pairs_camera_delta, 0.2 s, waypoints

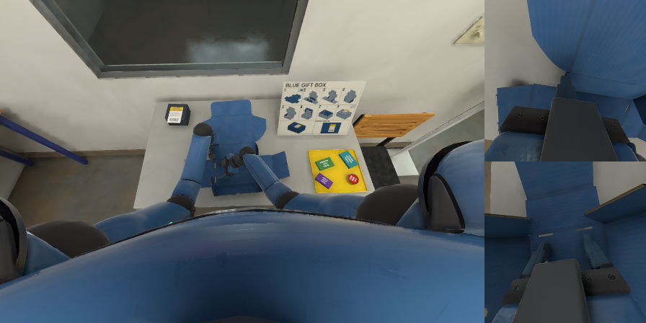R -115 51 961, -62 38 69, -10 -91 41, 70. L -164 -88 942, -3 15 99, 100 -9 4, 0. Base. Head -6 66. Camera 918, 0 -41 -91

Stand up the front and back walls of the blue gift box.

R: position x=-1 y=+7 z=+8 rotation rx=+0.0 ry=+0.5 rz=-0.3 grip=+1 | L: position x=+1 y=+26 z=-8 rotation rx=-1.4 ry=+0.1 rz=+0.0 | base forward=+0 left=+0 turn_left=+0.0 | head pan=+0.1 tilt=+0.0
